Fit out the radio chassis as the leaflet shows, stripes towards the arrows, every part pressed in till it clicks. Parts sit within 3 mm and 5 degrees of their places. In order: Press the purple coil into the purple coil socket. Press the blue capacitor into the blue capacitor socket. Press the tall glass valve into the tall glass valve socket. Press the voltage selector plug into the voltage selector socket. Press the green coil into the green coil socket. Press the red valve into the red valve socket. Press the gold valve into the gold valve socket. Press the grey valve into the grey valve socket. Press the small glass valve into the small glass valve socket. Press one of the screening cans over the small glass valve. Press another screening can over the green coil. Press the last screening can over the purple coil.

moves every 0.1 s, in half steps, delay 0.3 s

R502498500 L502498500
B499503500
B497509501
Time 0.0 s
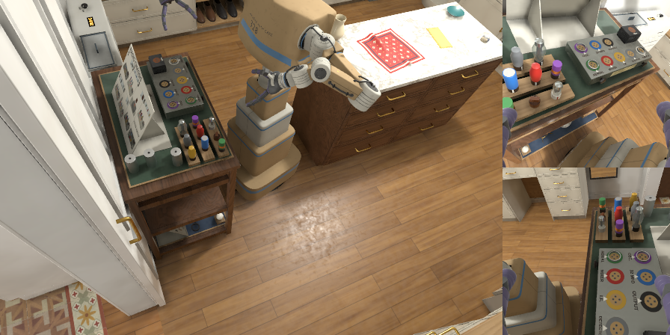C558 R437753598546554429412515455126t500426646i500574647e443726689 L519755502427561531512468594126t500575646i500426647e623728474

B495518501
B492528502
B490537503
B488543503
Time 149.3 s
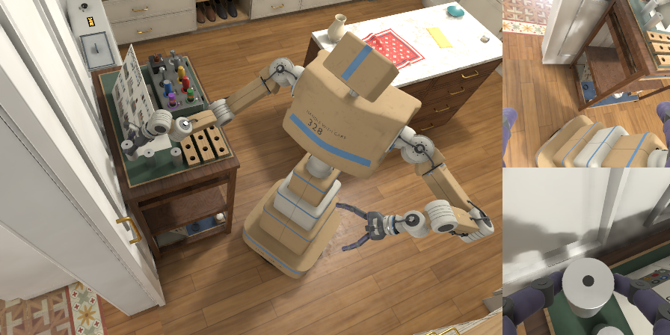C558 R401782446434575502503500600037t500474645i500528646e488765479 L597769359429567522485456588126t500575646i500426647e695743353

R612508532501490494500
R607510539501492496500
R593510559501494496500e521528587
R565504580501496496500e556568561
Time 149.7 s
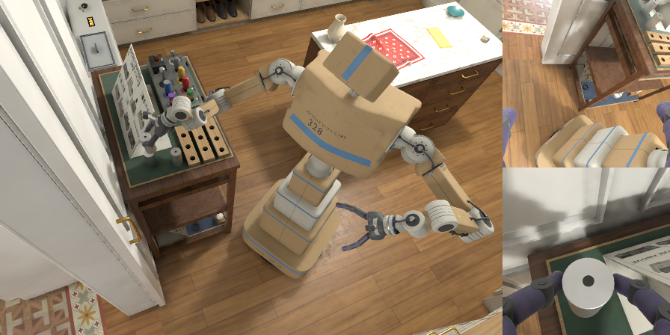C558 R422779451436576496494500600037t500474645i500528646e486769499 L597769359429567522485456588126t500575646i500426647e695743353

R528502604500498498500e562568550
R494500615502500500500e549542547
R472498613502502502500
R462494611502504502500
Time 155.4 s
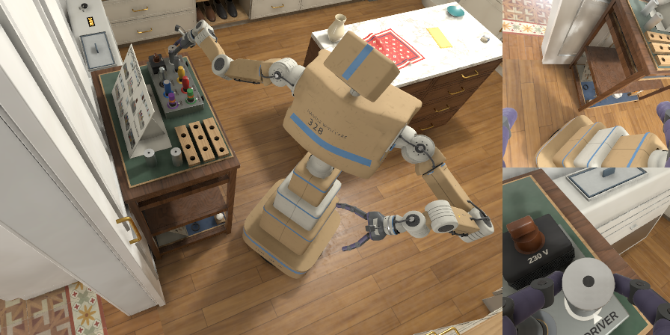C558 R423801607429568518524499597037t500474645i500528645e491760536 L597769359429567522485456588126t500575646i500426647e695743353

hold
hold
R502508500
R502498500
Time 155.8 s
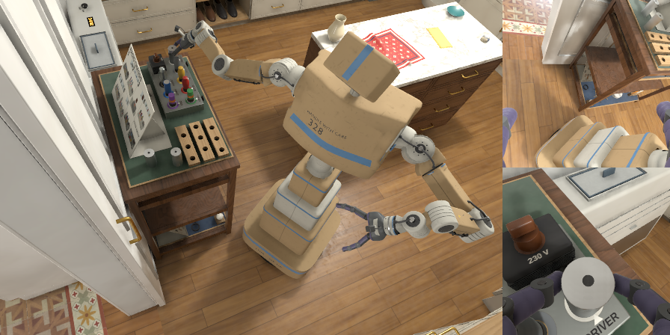C558 R422801607429568518524499597037t500474645i500527645e491760536 L597769359429567522485456588126t500575646i500426647e695743353

R502494500
R504492501
R504492501
hold
hold
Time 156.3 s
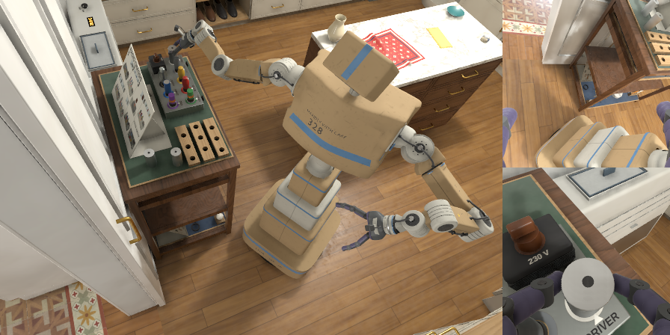C558 R422801607430569518524499597037t500474645i500527645e491760536 L597769359429567522485456588126t500575646i500426647e695743353

R504496501t500518494i500473491
R504498501t500501500i500499500
Rt500498500i500502500
R504500501t500497500i500504500
Rt500493500i500506500
Rt500492500i500507500
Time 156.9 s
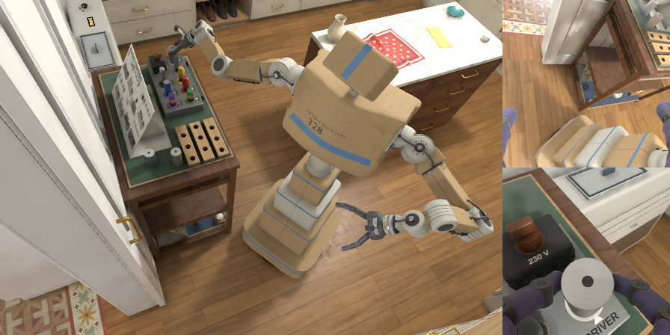C558 R422801607430569518524499597040t500472646i500529646e491760536 L597769359429567522485456588126t500575646i500426647e695743353

Rt500494500i500504500
Rt500498501i500502501
R502496498
hold
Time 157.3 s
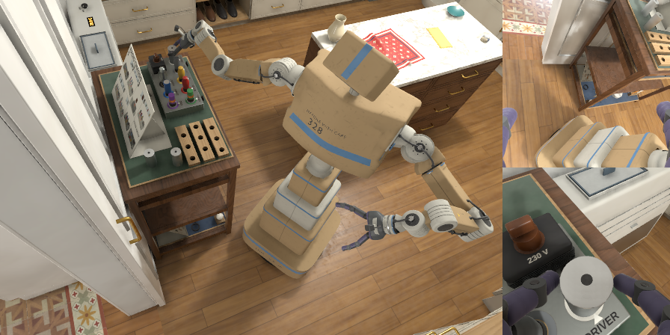C558 R422801607430569518524499597054t500464646i500535646e491760536 L597769359429567522485456588126t500575646i500426647e695743353

R502496498
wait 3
R504474501
R504450501
R504442501
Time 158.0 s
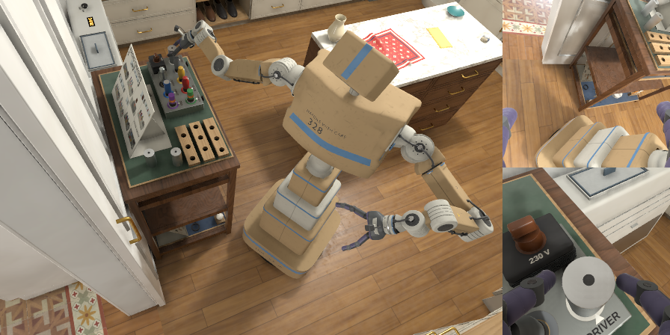C558 R422801607430569518524499597056t500463646i500536647e491761535 L597769359429567522485456588126t500575646i500426647e695743353

R502448500
R502468500
hold
hold
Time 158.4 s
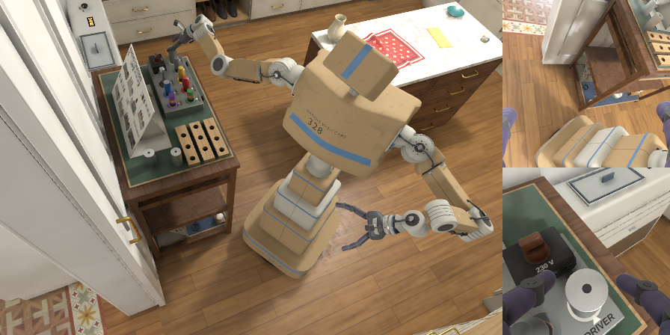C558 R422791607430569518524499597056t500463646i500536647e490758536 L597769359429567522485456588126t500575646i500426647e695743353

hold
B502503498
B507513491
B515526482
B522537474
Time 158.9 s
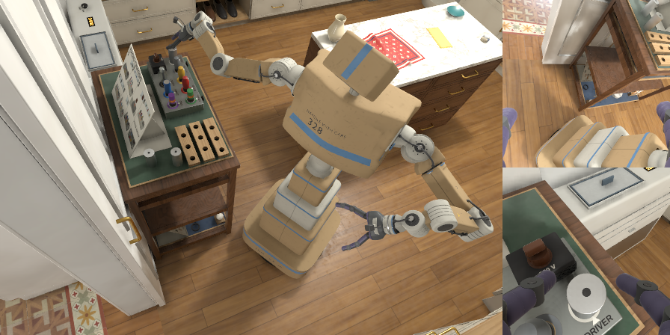C558 R422790607430569518524499597056t500463646i500536647e491758536 L597769359429567522485456588126t500575646i500426647e695743353

B527545468
R503496494 B529550465
B529549465
B525543469
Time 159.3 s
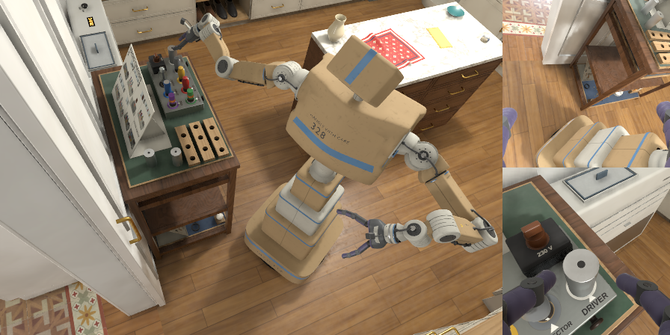C558 R436790605431569522530499596056t500463646i500536647e502758528 L596769347431567525490456589126t500575646i500426647e694742332

B520534476
B513523484
hold
hold
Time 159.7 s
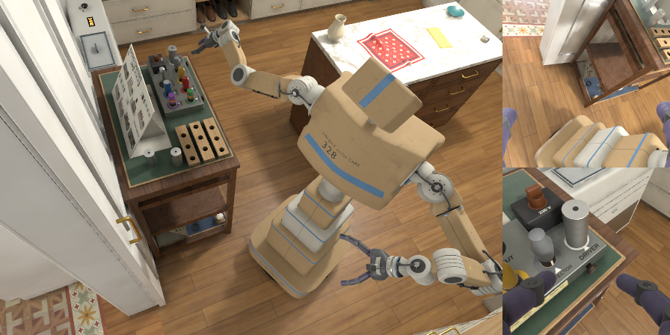C558 R457789599433569528538499593056t500463646i500536647e513758520 L594769329433567532498455589126t500575646i500426647e689743310

hold
hold
hold
hold
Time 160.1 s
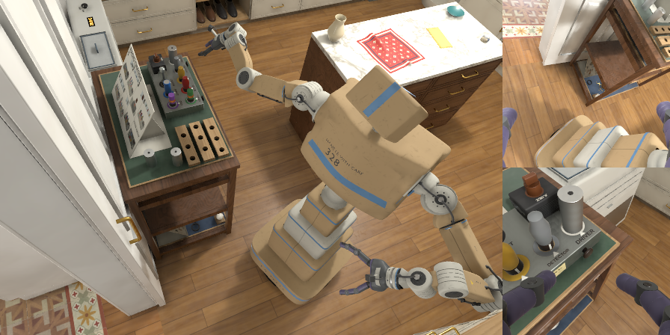C558 R463790598434569530540499591056t500463646i500536647e518758517 L592768324434567533500456590126t500575646i500426647e688742301

hold
hold
hold
hold
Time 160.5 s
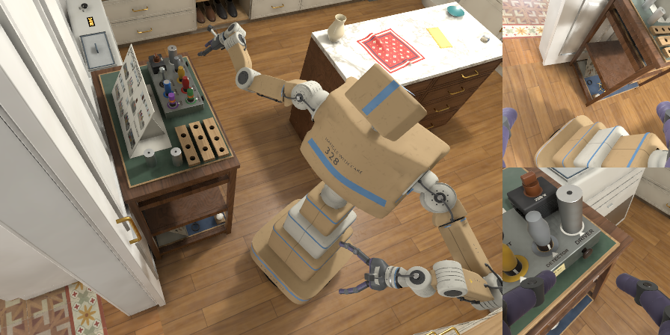C558 R463790598434569530540499591056t500463646i500536647e518758516 L592769324434567533500456590126t500575646i500426647e688743301

R502496476500494500500
R499496447500488500500t500499500i500501500
R498498420500484500500
R495498404500480502500
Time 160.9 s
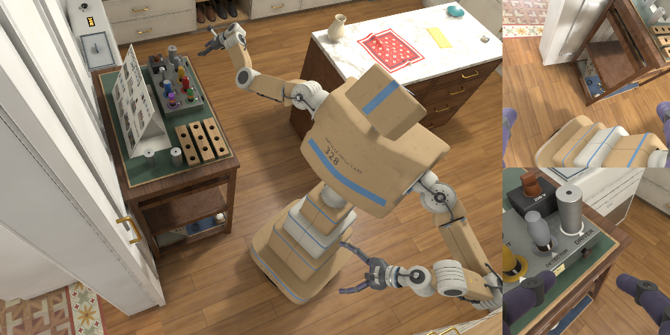C558 R463790598434569529540499592056t500463646i500536647e517759515 L592769324434567533500456590126t500575646i500426647e688743301

R494498393500476502500i500501500
R495498389498474500500
R495498388498472500500
R495498391498474502500
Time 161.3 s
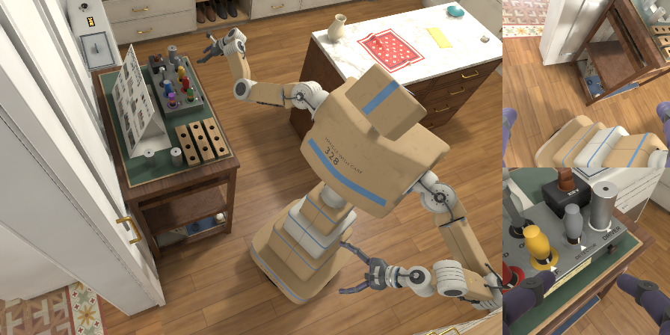C558 R461790580430568522529499596058t500463646i500537647e515769503 L592769324434568533500456590126t500575646i500426647e687743301

R493498387498474502500
R493498387498474500500
R493498387498472500500
R495498389498474502500
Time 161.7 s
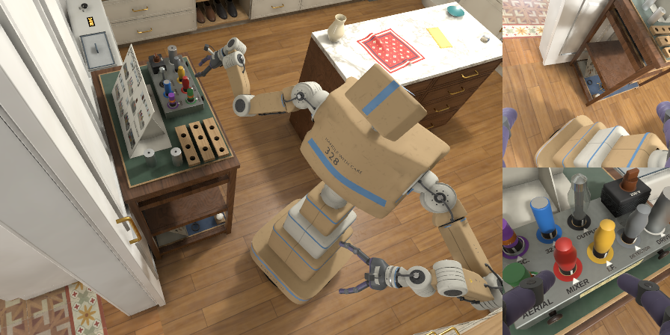C558 R459790556428568509511499599058t500463646i500537647e516777491 L592769324434568533500456590126t500575646i500426647e688743301

R493498387498474502500
R493496389498474500500
R493498389498474500500
R493498389498474500500
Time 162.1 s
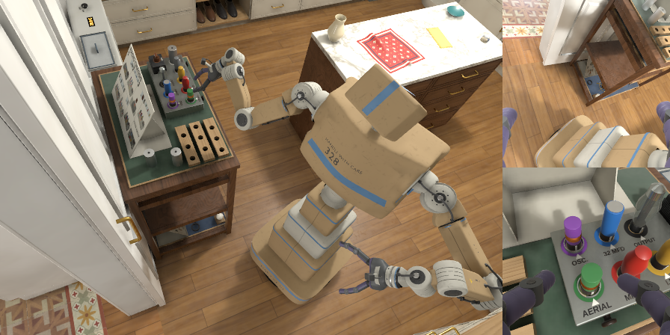C558 R457790532427568496493499600058t500463646i500537647e519783479 L592769324434567533500456590126t500575646i500426647e688743301

R493498389498474502500
R495498391498474502500
R493498391498474500500
R492500393498474500500
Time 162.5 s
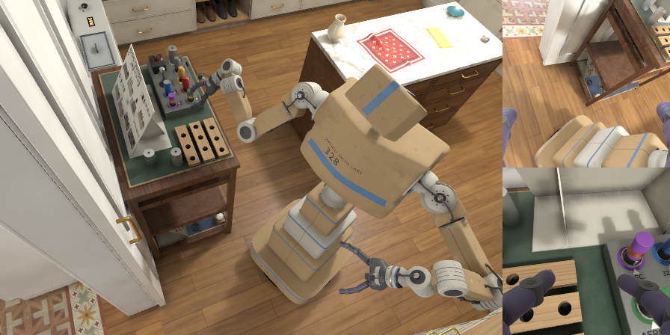C558 R455790511429569484477499597058t500463646i500537647e521785470 L592769324434567533500456590126t500575646i500426647e688743301

R492506393498474500500
R494516395498476502500
R495534404498478502500
R494548418500480500500
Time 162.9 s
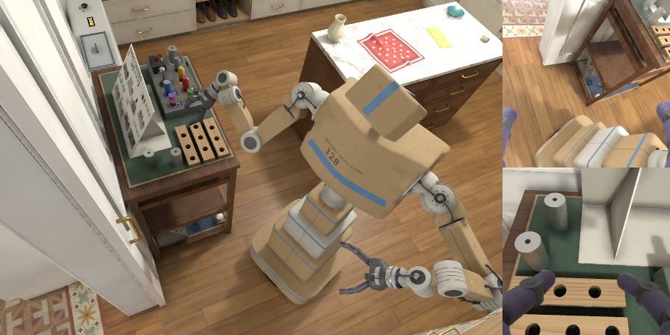C558 R453790484434569469458500591058t500463646i500537647e526787457 L592769324434567533500456590126t500575646i500426647e688742301

R497552447500488500500
R500544478
R501528494500498500500
hold
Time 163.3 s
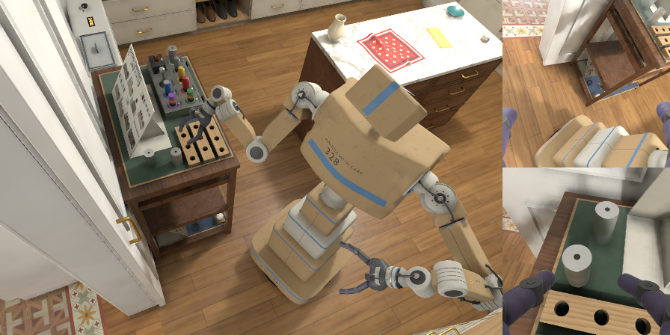C558 R452797466439568460445500584058t500463646i500537647e530787448 L593769324434567533500456590126t500575646i500426647e688742301

R502500502500500500500
hold
R500500502
R490508498
